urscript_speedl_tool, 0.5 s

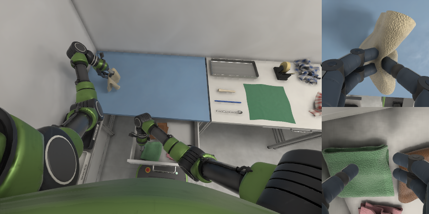R -107 940 211, 0 100 0, 16 0 99, 46, tips 0 -32 146, 12 31 146, -12 31 146. L -344 723 595, 2 98 17, 100 0 -9, 1, tips 0 15 144, 12 -4 146, -12 -3 145. Base. Head 6 63. Camera 1692, 0 89 45, 100 0 0

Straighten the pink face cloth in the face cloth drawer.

speedl(in_tool([-0.094, -0.006, -0.015, -0.07, -0.01, 0.13]), a=5) # right
rq_move(184) # right
set_thumb([0.000, 0.012, -0.002]) # right
set_index([0.000, -0.009, 0.000]) # right
set_middle([0.000, -0.007, 0.000]) # right
speedl(in_tool([0.000, 0.000, 0.000, 0.00, 0.00, 0.00]), a=5) # left
rq_move(255) # left
set_thumb([0.000, 0.000, 0.000]) # left
set_index([0.000, 0.000, 0.000]) # left
set_middle([0.000, 0.000, 0.000]) # left
set_base([0.000, 0.000, 0.000])
set_head([0.00, 0.00])
